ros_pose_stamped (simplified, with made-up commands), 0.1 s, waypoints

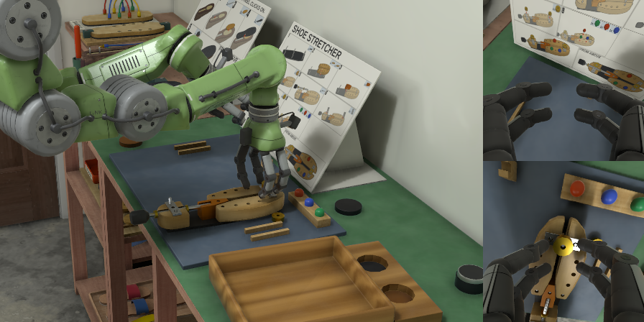R 568 -57 69, 0 0 -100, 21 -98 0, 36, tips 18 -26 146, 18 26 146, -18 25 146, -18 -26 146. L 608 167 137, 61 26 -75, 40 -92 0, 28, tips 18 22 130, 18 -21 130, -18 -22 131, -18 22 131. Base. Camera -99 -1367 816, 39 82 -43, 91 -42 2
right_pose: {position: {x: 0.5683, y: -0.0572, z: 0.0691}, orientation: {x: -0.994, y: -0.106, z: 0.000, w: 0.000}}
right_gripper: {position: 0.0358}
right_thumb: {thumb_x: 0.0181, thumb_y: -0.0257, thumb_z: 0.1462}
right_index: {index_x: 0.0184, index_y: 0.0261, index_z: 0.1465}
right_middle: {middle_x: -0.0184, middle_y: 0.0253, middle_z: 0.1462}
right_ring: {ring_x: -0.0184, ring_y: -0.0257, ring_z: 0.1464}
left_pose: {position: {x: 0.6082, y: 0.1674, z: 0.1375}, orientation: {x: -0.916, y: -0.190, z: -0.347, w: 0.071}}
left_gripper: {position: 0.0275}
left_thumb: {thumb_x: 0.0184, thumb_y: 0.0220, thumb_z: 0.1303}
left_index: {index_x: 0.0184, index_y: -0.0215, index_z: 0.1303}
left_middle: {middle_x: -0.0184, middle_y: -0.0219, middle_z: 0.1307}
left_ring: {ring_x: -0.0184, ring_y: 0.0219, ring_z: 0.1307}
base: {forward: 0.0000, left: 0.0000, turn_left: 0.000}

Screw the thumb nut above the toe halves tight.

right_pose: {position: {x: 0.5724, y: -0.0647, z: 0.0692}, orientation: {x: -0.936, y: -0.351, z: 0.000, w: 0.001}}
right_gripper: {position: 0.0361}
right_index: {index_x: 0.0184, index_y: 0.0269, index_z: 0.1473}
right_middle: {middle_x: -0.0184, middle_y: 0.0256, middle_z: 0.1463}
right_ring: {ring_x: -0.0184, ring_y: -0.0254, ring_z: 0.1465}
left_pose: {position: {x: 0.6081, y: 0.1671, z: 0.1376}, orientation: {x: -0.916, y: -0.190, z: -0.347, w: 0.071}}
left_gripper: {position: 0.0276}
left_index: {index_x: 0.0184, index_y: -0.0217, index_z: 0.1304}
left_middle: {middle_x: -0.0184, middle_y: -0.0222, middle_z: 0.1308}
left_ring: {ring_x: -0.0184, ring_y: 0.0215, ring_z: 0.1308}
base: {forward: 0.0003, left: -0.0003, turn_left: 0.000}
